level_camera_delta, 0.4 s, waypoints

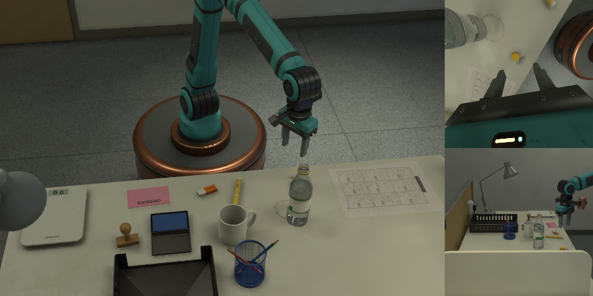R 212 1038 1201, -1 100 0, -70 0 71, 58. Camera 1191, 0 66 76, 100 0 0

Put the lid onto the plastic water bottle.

R520605496500457500496
